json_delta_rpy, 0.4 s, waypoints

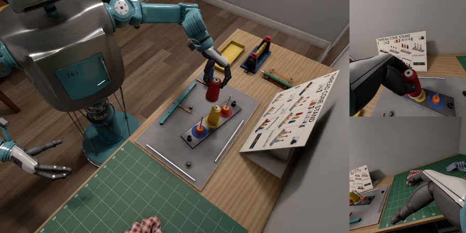R 448 -205 209, 10 86 -50, 99 -12 0, 96, tips 15 -12 123, 21 106 124, 4 106 125. L 530 381 254, 33 -32 -89, -69 -72 1, 34, tips 15 -22 124, 21 -72 126, 4 -71 125. Base. Camera 878 -73 860, -44 33 -84, 59 81 1

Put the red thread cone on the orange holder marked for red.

{"right": {"position": {"x": -0.1, "y": 0.0, "z": -0.1}}, "left": {"position": {"x": 20.3, "y": 76.0, "z": -2.9}, "rotation": {"roll": 0.3, "pitch": -0.1, "yaw": 13.3}, "grip": 0.20, "thumb": {"thumb_x": 3.1, "thumb_y": -29.8, "thumb_z": -9.1}, "index": {"index_x": -1.0, "index_y": 21.1, "index_z": -6.1}, "middle": {"middle_x": 0.5, "middle_y": 9.9, "middle_z": -3.0}}, "base": {"forward": 0.1, "left": 0.0, "turn_left": 0.0}}
